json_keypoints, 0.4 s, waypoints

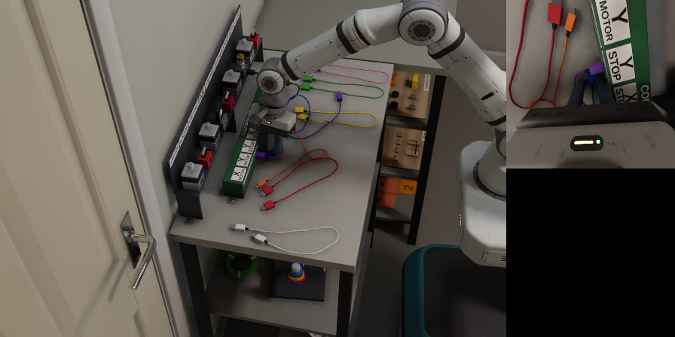R 654 21 16, 5 17 -98, 96 -29 0, 25. Base. Camera 438 1260 1314, 14 -66 -73, -99 -15 -6
{"arm": {"points": [648.0, 1.3, 134.2, 632.8, 27.9, 16.0, 675.8, 14.8, 16.1]}, "base": [0.0, 0.0, 0.000]}

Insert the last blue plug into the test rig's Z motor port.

{"arm": {"points": [647.8, 2.4, 133.9, 644.6, 25.3, 15.7, 663.7, 19.5, 15.8]}}
